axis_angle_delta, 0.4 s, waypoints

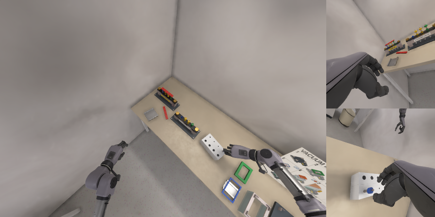R 316 -465 154, 31 -3 -95, 10 99 0, 32, tips 15 23 124, 23 70 126, 5 71 125, -11 40 66, -27 38 59. L 324 255 208, 33 -9 -94, -91 24 -34, 38, tips 15 -20 125, 23 -73 125, 5 -73 125, -11 -40 66, -27 -37 59. Base. Head 0 62. Camera 224 0 968, 47 0 -88, 0 -100 0

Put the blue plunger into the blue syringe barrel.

right position: 0.8 0.3 -5.0; rotation: -0.96 0.16 -0.24 0.1; gripper: 3.1; thumb: 0.0 0.0 0.0; index: 0.0 0.0 0.0; middle: 0.0 -0.1 0.0; ring: 0.0 0.0 0.0; little: 0.0 0.0 0.1
left position: 0.0 0.0 0.0; gripper: 3.8; thumb: 0.0 0.0 0.0; index: 0.0 0.0 0.0; middle: 0.0 -0.1 0.0; ring: 0.0 0.0 0.0; little: 0.0 0.0 0.0
